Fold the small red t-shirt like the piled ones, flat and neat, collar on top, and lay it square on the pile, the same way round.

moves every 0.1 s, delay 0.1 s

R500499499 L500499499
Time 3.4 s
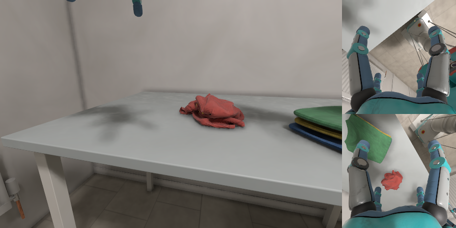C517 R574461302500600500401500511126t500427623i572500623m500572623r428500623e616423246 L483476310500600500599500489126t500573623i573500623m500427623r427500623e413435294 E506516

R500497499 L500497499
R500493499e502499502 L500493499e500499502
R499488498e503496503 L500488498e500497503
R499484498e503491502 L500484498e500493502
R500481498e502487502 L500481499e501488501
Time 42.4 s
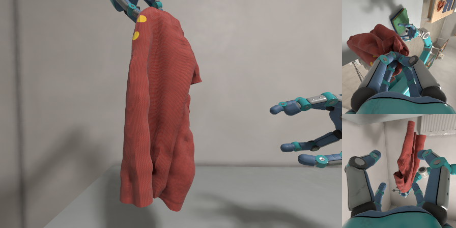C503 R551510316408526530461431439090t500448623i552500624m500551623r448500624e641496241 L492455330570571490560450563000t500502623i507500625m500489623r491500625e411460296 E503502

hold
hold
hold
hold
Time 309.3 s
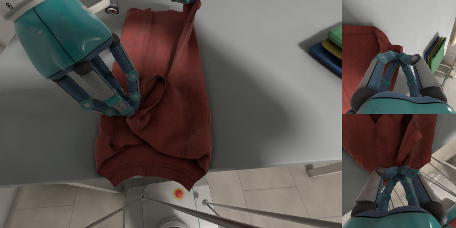C561 R483546279541587473535458417000t500492623i506500624m500505624r495500622e528472299 L511540347567572518544442568001t500507624i508500623m500493623r492500624e425494286 E492560

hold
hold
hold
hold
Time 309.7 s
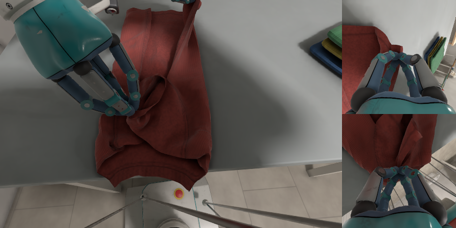C561 R483546279541587473535458417000t500492623i506500624m500505624r495500622e528472299 L511540347567572518544442568001t500507624i508500623m500493623r492500624e425494286 E492560

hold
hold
L498500500500500497500
L495502500500501494500
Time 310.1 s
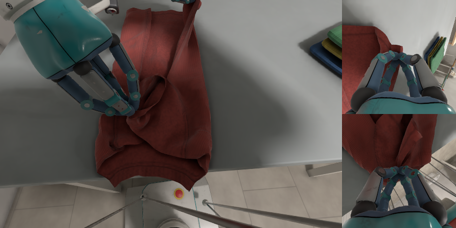C561 R483546279541587473535458417000t500492623i506500624m500505624r495500622e528472299 L511540347567572518544442568001t500507624i508500623m500493623r492500624e425494286 E492560

R499499499 L493503500500501492500
L493503500500501492500
L494502500500501492500
L494502500500501492500
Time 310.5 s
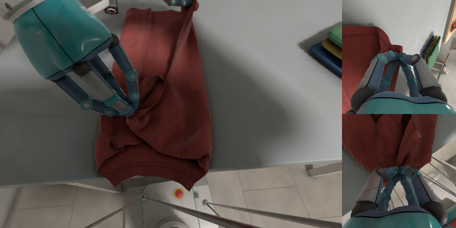C561 R483546279541587473535458417000t500492623i506500624m500505624r495500622e528472299 L509541348574565516539438568001t500507624i508500623m500493623r492500624e423499283 E492560

L494503499500500492500
R499498499 L494503499500500493500
L494503499500501493500
L495503499500501493500
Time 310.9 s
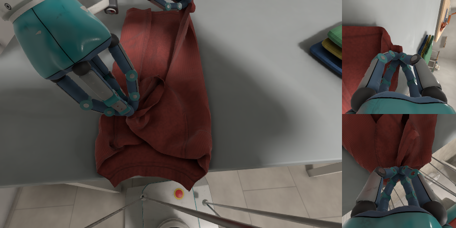C561 R483546279541587473535458417000t500492623i506500624m500505624r495500622e528472299 L506543348581557516533434568001t500507624i508500623m500493623r492500624e421504280 E492560

R500499499 L495502500500500494500
L495502499500501494500
L495503499500501494500
L495503499500501494500
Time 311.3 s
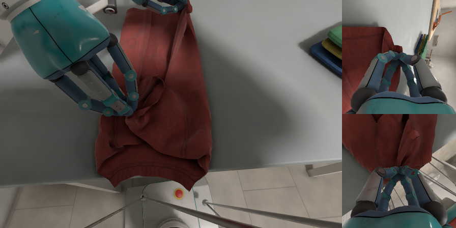C561 R483546279541587473535458417000t500492623i506500624m500505624r495500622e527472299 L504544348587547515526431567001t500507624i508500623m500493623r492500624e422508278 E492560

R499499499 L495503500500501494500
L495503499500501494500
L495503499500500494500
R500498499 L496502499500500494500
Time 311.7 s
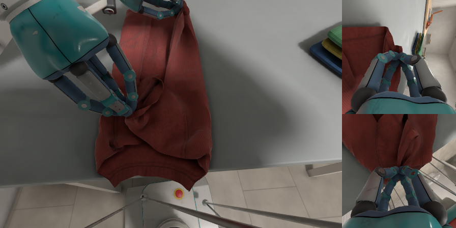C561 R483546279541587473535458417000t500492623i506500624m500505624r495500622e527473299 L502546348591540513522429567001t500507624i508500623m500493623r492500624e423510276 E492560

L498501499
hold
L500498499
R500499499
